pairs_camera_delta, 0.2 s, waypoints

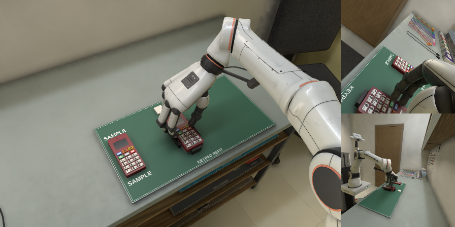R 37 36 794, -6 63 77, -86 36 -36, 43, tips 21 35 176, 34 99 178, 9 99 178, -14 57 94, -31 56 85. Base. Camera 688, 5 -63 -77

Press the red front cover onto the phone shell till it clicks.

position x=+0 y=+7 z=+9 rotation rx=-0.6 ry=-0.1 rz=-0.1 grip=+4 thumb thumb_x=+0 thumb_y=-4 thumb_z=+1 index index_x=+0 index_y=+0 index_z=+0 middle middle_x=+0 middle_y=+0 middle_z=+1 ring ring_x=+0 ring_y=+0 ring_z=+0 little little_x=+1 little_y=+0 little_z=-1
